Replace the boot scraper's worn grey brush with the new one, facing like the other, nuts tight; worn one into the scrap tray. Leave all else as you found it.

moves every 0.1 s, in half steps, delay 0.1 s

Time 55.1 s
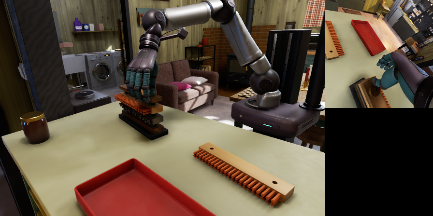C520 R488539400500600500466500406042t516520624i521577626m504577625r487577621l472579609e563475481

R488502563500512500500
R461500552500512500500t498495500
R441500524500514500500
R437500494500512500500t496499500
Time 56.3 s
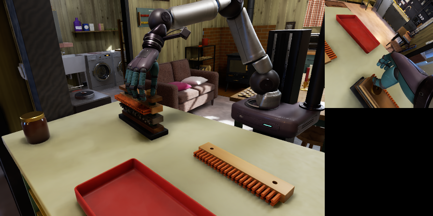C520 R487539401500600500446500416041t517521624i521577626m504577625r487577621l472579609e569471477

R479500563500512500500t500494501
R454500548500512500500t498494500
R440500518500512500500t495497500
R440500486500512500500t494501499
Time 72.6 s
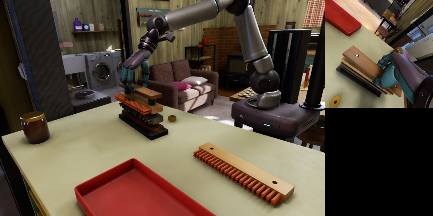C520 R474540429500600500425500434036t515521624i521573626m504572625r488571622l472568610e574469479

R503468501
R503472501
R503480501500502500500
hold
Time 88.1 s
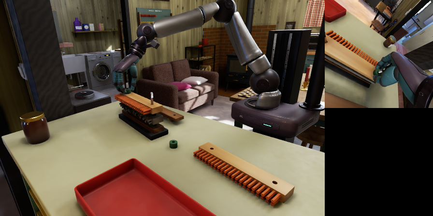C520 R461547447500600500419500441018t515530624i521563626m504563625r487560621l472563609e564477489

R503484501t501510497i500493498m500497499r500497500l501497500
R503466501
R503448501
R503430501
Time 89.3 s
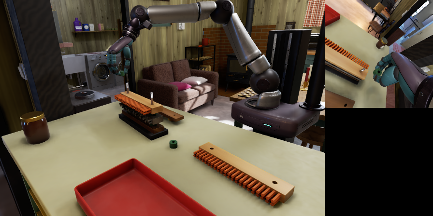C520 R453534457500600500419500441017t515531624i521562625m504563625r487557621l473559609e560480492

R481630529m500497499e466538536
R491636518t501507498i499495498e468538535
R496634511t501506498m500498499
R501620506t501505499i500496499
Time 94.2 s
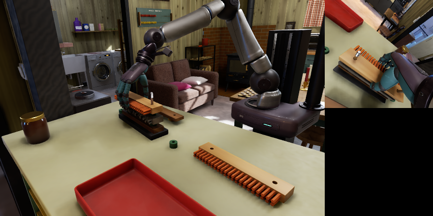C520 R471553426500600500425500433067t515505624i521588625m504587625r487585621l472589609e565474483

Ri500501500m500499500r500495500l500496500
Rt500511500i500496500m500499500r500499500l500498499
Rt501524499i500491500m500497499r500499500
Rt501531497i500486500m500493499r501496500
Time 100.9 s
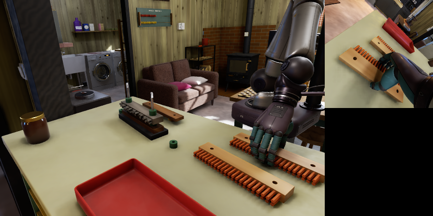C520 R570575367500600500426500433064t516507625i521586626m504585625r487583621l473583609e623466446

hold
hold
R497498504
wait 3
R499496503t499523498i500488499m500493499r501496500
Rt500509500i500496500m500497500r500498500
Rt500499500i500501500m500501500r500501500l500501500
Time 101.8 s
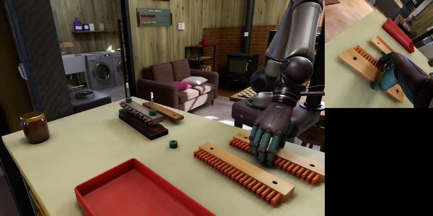C520 R569575367500600500426500433064t516506625i521586625m504585625r487583621l473583609e623466446

R499496503t500497500i500503500m500503500r500503500l500503500
R499486503t500496500i500505500m500505500r500505500l500505500
R499470503t500493500i500508500m500509500r500511500l500511497
R497440504t499495500i500505500m500507500
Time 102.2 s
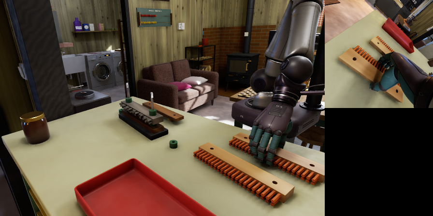C520 R569574367500600500426500433073t516502625i521591626m504589626r487587621l473588609e622466448

R496416506t499498500e451480579
R487404515e402478600
R477410522r501500500e346486609
R463416529e320502606
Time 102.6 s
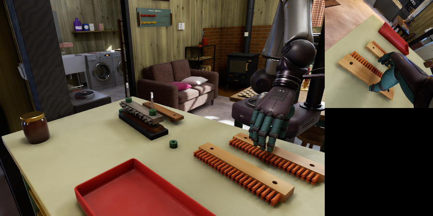C520 R568560368500600500426500433081t515499625i521594626m504595626r487595621l473595606e608462463

R443414538500502500500e330522608
R427412551499504503500e362536606
R413420564e396544603
R406432572
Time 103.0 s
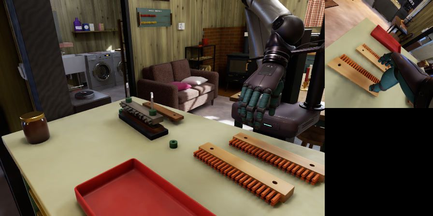C520 R558546375500600500425500434081t515499625i521594626m504595626r488595621l473595606e582467482

R400446574500502500500
R398456578e468536577
R396464579502504499500e480534569
R394470580
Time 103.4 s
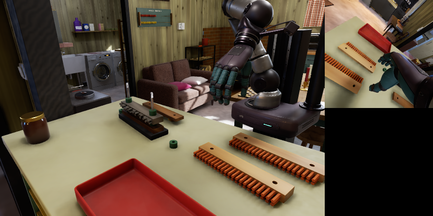C520 R541537388500600500424500435081t515499625i521594626m504595626r488595621l473595606e574474497

R392476580501504502500
R391482579
R392486580500504500500
R392488580
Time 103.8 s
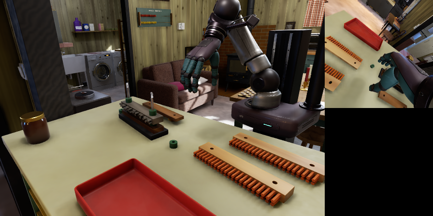C520 R523533402500600500423500436081t515499625i521594626m504595626r488595621l473595606e571481506

R390492581500504500500e472542540
R390494581e471542536
R391498579501504502500e468542531
R392500580
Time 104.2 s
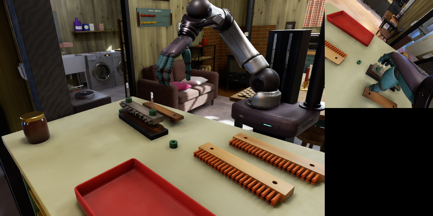C520 R503531416500600500422500438081t515499625i521594626m504595626r488595621l473595606e566488513

R392502580501504502500
R392502580
R392506580500504500500e462542514
R393508578e458546509
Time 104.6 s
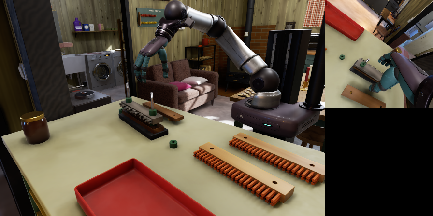C520 R485532430500600500421500439081t515499625i521594626m504595626r488595621l473595606e560495516

R395516577e456546505
R400522574501504502500e459544502
R418532561
R441542544
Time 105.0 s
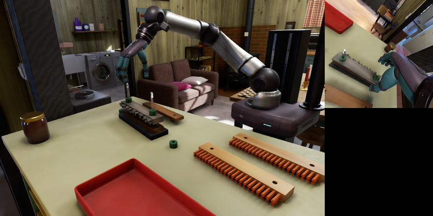C520 R466535443501600500419500441081t515499625i521594626m504595626r488595621l473595606e553503517

R467554524
R487562511
R501570502e495526518
R504570500e496528520
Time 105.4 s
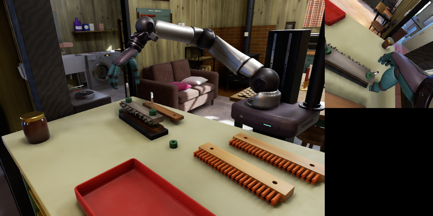C520 R460544447500600500419500441081t515499625i521594626m504595626r488595621l473595606e551507519

R504562500
R504550500
R504532500
R504520498
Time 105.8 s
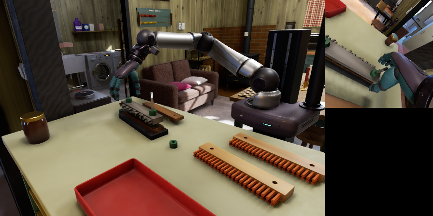C520 R460555447500600500419500441081t515499625i521594626m504595626r488595621l473595606e550511521

hold
hold
hold
R503498501
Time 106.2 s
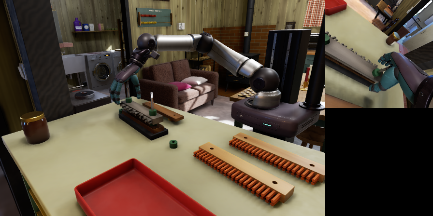C520 R460557447500600500419500441081t515499625i521594626m504595626r488595621l473595606e550511521

hold
Rt500506500i500494500m500493500r500492500l500488503
Rt500511500i500489500m500488500r500487500l500480503
Rt500511500i500489500m500488500r500488500l500482502
Rt500510500i500489500m500488500r500488500l500487500
Rt500510500i500489500m500488500r500488500l500488500
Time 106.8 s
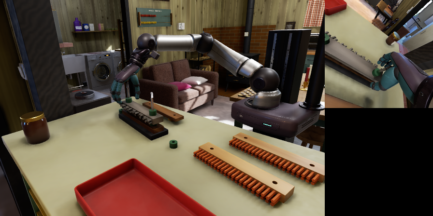C520 R460557447500600500419500441059t515509625i521583626m504583626r488582621l473576609e550511521

Rt500510500i500488500m500487500r500488500l500490500
Rt500510500i500487500m500487500r500488500l500495500
Rt500510500i500488500m500492500r500490500l500497500
Rt500511500i500494500m500494500r500495500l500499500
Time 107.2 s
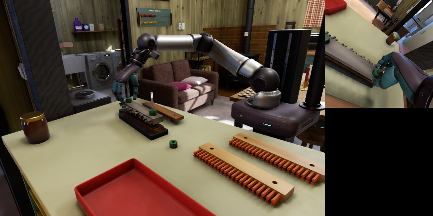C520 R460557447500600500419500441031t515521625i521568626m504567626r488567622l472565609e550511521

Rt500502499m500498499r500497500
Rt500506498i500495499m500495499
Rt501510497i500491498m500494499r500493500l500494500
Rt501514496i500490497m500494498r500493500l500493500
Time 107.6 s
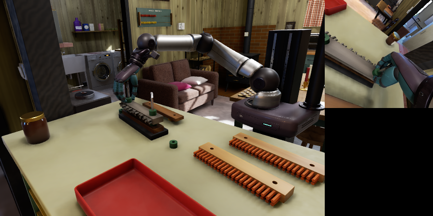C520 R460557447500600500419500441020t515528624i521563626m504561625r488563622l472564609e550511521

R506498499m500496499
R506496499t501511498r500497500
R506490499t501508499i499493498m500498500
R505482497m500497499
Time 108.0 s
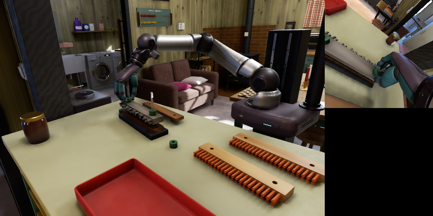C520 R460557447500600500419500441017t515529624i522562626m504560625r488556622l472558609e550511521

R505464497t501509498i499492498
R504446500
R504428500t502508498i500493498e500482487
R504418498t501506498m500497499
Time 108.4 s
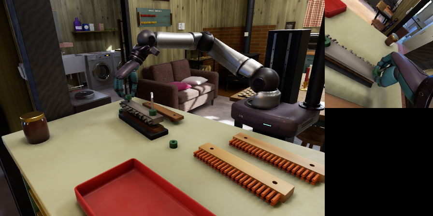C520 R461551447500600500419500441017t515529624i521563626m504560625r488555622l472557609e551508520

R504412498t501503499i500495498m500498499
R504412500
R504418505i499495499
R498428514t501506499e499484483
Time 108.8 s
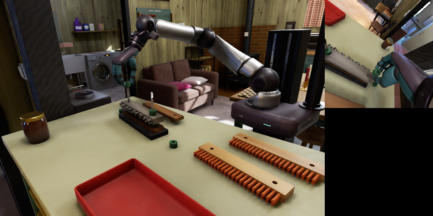C520 R461537447500600500419500441018t515528624i521562625m504560625r488555622l472557609e551503516

R485446543e495500494
R472466571e494514505
R462496596t500505499e494526516
R459526604t500504499m500499500e494536525
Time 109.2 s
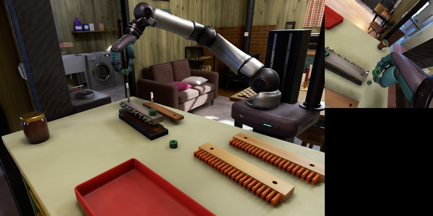C520 R457528455500600500419500441018t515528624i521562626m504559625r488555622l472557609e551505516

R462566596i500496499e496548533
R469596579t500503499e499556540
R479618559e500562542
R487630542t500504499e502562541
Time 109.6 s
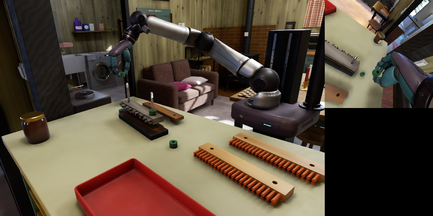C520 R451540471500600500419500441019t515527624i521562626m504559625r488555622l472557609e550514523

R492634526e502562537
R496634515e504558531
R500618509e503552525
R502598504e502544519
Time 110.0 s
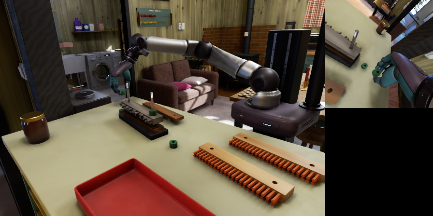C520 R449563476500600500419500441018t515527624i521562626m504559625r488555622l472557609e550524528

R503568501t500505499e499532512
R504542500
R504520500
hold
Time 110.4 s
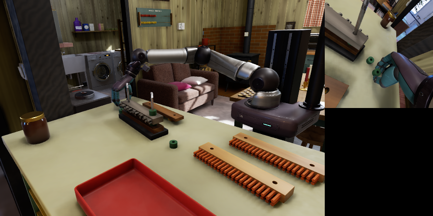C520 R449575476500600500419500441018t515527624i521562626m504559625r488555622l472557609e551528530

hold
hold
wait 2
R504496498
R505496497
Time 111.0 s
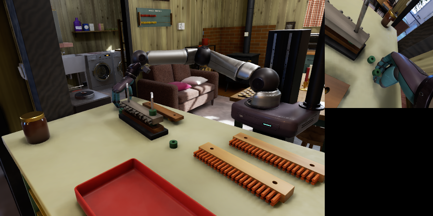C520 R449575476500600500419500441018t515527624i521562626m504559625r488555622l472557609e551528530

hold
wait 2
Rt500503499i500497499
R502496499t500501500i500499500
Rt500499500i500501500m500501500r500501500l500501500
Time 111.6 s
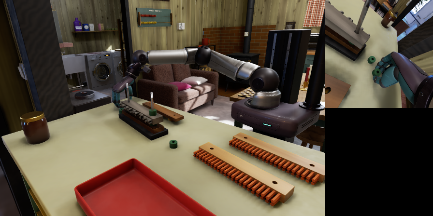C520 R449575476500600500419500441019t515527624i521562626m504559625r488555622l472557609e551528530

R502494499t500497500i500503500m500503500r500503500l500503500
R504484498t500495500i500505500m500506500r500506500l500506500
R504468498t500491500i500511500m500512500r500517500l500515500
R504438498t500496500i500508499
